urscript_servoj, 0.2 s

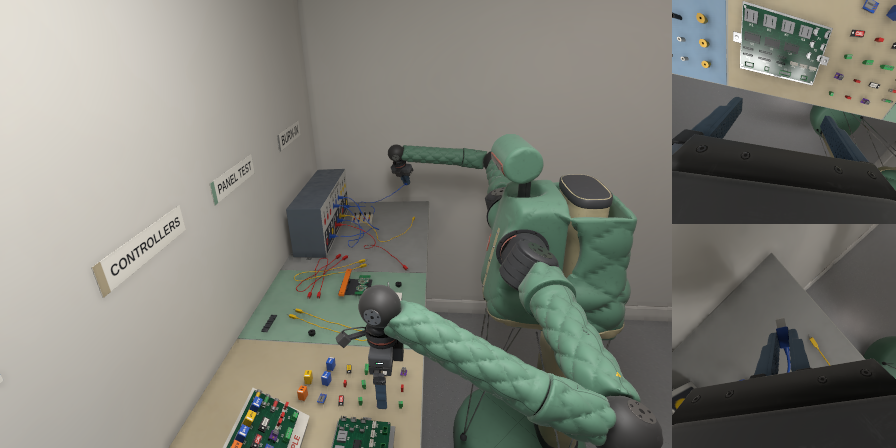R joints 76 97 -68 101 71 -111 118, 498 -859 202, -21 -37 -90, -87 49 0, 15. L joints 116 102 -92 116 -85 113 -165, 456 698 256, 0 0 -100, 0 -100 0, 110. Torso joints 572. Base. Camera 342 1438 987, 23 -89 -40, -97 -20 -10
servoj([1.3311, 1.6934, -1.1880, 1.7629, 1.2381, -1.9362, 2.0629]) # right
rq_move(221) # right
servoj([2.0190, 1.7853, -1.6049, 2.0214, -1.4769, 1.9735, -2.8838]) # left
rq_move(0) # left
set_torso([0.572])
set_base([0.000, 0.000, 0.0000])

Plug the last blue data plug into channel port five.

servoj([1.3283, 1.7084, -1.1741, 1.8482, 1.2376, -1.9056, 1.9702]) # right
rq_move(255) # right
set_base([0.000, 0.000, 0.0003])
